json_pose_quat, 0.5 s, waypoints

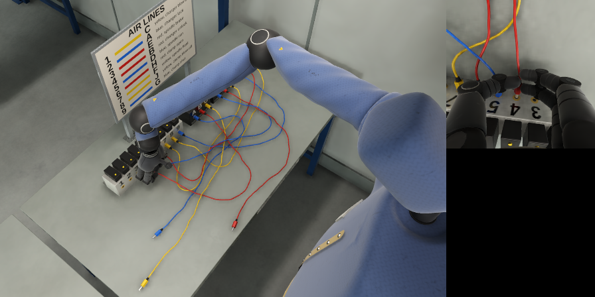R 838 -18 887, 13 -3 -99, -13 99 -5, 0, tips 0 -12 158, 15 7 159, -15 11 161. Base. Camera 125 410 2230, 36 -42 -83, -76 -65 0
{"arm": {"position": [0.838, -0.018, 0.887], "rotation": [0.066, -0.066, 0.995, -0.019], "gripper": 0.000, "thumb": [0.000, -0.012, 0.158], "index": [0.015, 0.007, 0.159], "middle": [-0.015, 0.011, 0.161]}, "base": [0.000, 0.000, 0.000]}

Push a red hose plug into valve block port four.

{"arm": {"position": [0.845, -0.018, 0.887], "rotation": [0.067, -0.066, 0.995, -0.019], "thumb": [0.000, -0.009, 0.156], "index": [0.015, 0.005, 0.158], "middle": [-0.015, 0.006, 0.158]}}
